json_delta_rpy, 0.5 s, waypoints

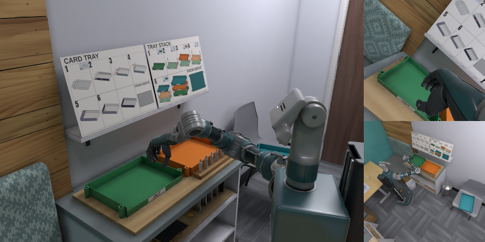R 520 -228 988, 15 -3 -99, 95 -26 15, 34, tips 15 22 124, 21 72 125, 4 71 125, -12 72 122, -27 74 109. Base. Camera 161 766 1566, 24 -90 -36, -97 -26 0

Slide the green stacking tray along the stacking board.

{"arm": {"position": {"x": 15.8, "y": -2.3, "z": -84.5}, "rotation": {"roll": -0.2, "pitch": 1.6, "yaw": -7.8}, "thumb": {"thumb_x": -0.1, "thumb_y": -0.6, "thumb_z": 0.0}, "index": {"index_x": -0.5, "index_y": 0.3, "index_z": -0.2}, "middle": {"middle_x": -0.3, "middle_y": -0.2, "middle_z": -0.1}, "ring": {"ring_x": 0.0, "ring_y": -0.3, "ring_z": 0.0}, "little": {"little_x": -0.6, "little_y": 0.2, "little_z": -0.2}}, "base": {"forward": -0.1, "left": -0.2, "turn_left": 0.0}}
